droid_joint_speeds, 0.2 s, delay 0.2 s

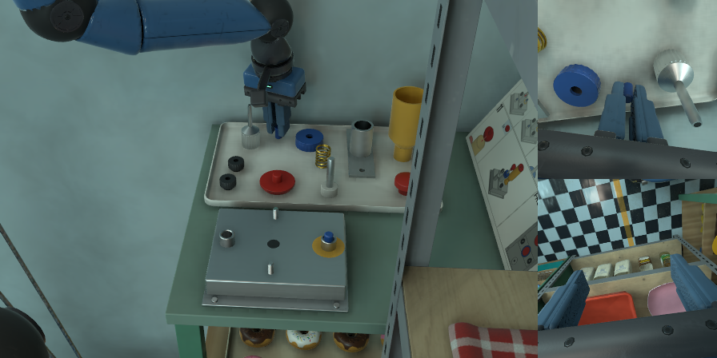R joints 20 -12 119 0 -107 -20, 341 -310 161, 0 0 -100, 0 100 0, 94. L joints 33 12 70 -5 -74 38, 443 471 34, 5 14 -99, -93 36 0, 12. Torso joints 845. Base. Camera 518 -504 682, -7 78 -62, 100 9 -1

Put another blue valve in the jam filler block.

[0.00, 0.00, 0.00, 0.00, 0.00, 0.00, 0.00, -0.31, -0.35, 0.59, 0.00, -0.23, 0.04, 0.98, 0.000, 0.000, 0.000, 0.00]
